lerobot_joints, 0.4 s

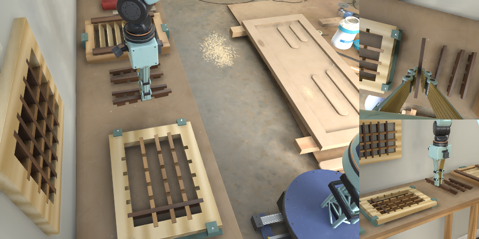R joints 25 51 89 1 39 149, 821 -369 82, 1 0 -100, 10 -99 0, 11. Torso joints 152. Camera 861 376 825, -14 -62 -77, -98 21 1
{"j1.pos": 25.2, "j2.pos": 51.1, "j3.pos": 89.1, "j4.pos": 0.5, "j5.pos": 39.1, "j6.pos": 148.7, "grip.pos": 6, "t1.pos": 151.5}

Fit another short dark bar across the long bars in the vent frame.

{"j1.pos": 21.3, "j2.pos": 48.7, "j3.pos": 91.8, "j4.pos": 0.2, "j5.pos": 39.5, "j6.pos": 124.2, "grip.pos": 0, "t1.pos": 151.4}
